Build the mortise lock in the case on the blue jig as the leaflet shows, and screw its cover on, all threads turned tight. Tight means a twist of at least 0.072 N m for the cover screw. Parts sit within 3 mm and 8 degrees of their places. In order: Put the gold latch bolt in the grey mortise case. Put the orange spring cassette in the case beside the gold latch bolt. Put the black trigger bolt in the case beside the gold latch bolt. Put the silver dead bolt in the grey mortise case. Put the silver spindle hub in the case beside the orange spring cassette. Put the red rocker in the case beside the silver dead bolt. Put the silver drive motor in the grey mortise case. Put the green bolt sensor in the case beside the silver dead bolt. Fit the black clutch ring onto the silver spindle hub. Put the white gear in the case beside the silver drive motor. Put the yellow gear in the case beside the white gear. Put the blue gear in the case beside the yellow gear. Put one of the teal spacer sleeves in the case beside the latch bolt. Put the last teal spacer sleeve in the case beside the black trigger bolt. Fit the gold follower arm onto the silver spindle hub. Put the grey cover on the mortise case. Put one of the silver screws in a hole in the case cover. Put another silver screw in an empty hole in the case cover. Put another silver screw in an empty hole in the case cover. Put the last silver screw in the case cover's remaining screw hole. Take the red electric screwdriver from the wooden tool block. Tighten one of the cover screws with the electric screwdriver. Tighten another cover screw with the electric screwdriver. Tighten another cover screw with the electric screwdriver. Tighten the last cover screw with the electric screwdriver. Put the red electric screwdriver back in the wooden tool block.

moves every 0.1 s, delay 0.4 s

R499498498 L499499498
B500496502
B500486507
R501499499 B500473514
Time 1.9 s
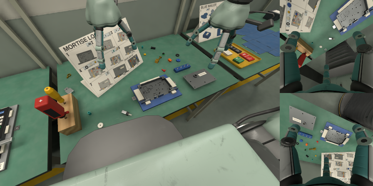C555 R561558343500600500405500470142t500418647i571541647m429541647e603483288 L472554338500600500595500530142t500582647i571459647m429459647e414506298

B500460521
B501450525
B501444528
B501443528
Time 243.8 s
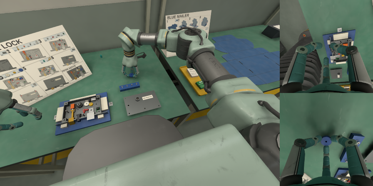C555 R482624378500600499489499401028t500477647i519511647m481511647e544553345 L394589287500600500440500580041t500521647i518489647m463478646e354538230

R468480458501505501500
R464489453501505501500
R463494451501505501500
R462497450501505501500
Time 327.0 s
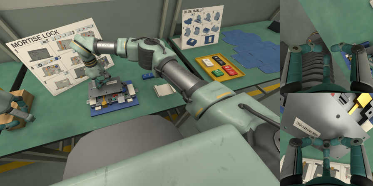C555 R441619352503600499409502459020t500482632i516510632m485509632e508557335 L396589286500600500466500594025t500521632i518490633m482490633e354541231

R514498489
R515498489
R515498489
R515498488i480490484m518493488
R515498488
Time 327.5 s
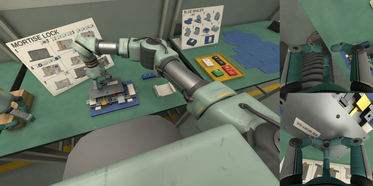C555 R443620351503600499409502459020t500482632i516510632m485509632e509557336 L396589286500600500466500594025t500521632i518490633m482490633e354541231

R515498488
R515498489500499500500
R513498490
R511498492
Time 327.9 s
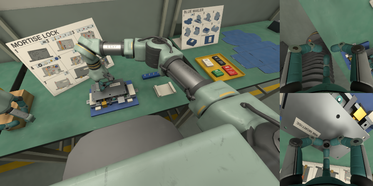C555 R447620348503600499409502459020t500482632i516510632m485509632e514557338 L396589286500600500467500594025t500521632i518490633m482490633e354541231

hold
hold
hold
hold
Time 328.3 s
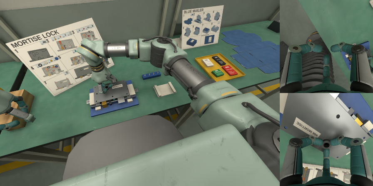C555 R451620344503600499409502458020t500482632i516510632m485509632e520558340 L395589286500600500466500594025t500521632i518490633m482490633e354541231

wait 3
R502499499
hold
R501500499
R501501499
R501501499
R501502499
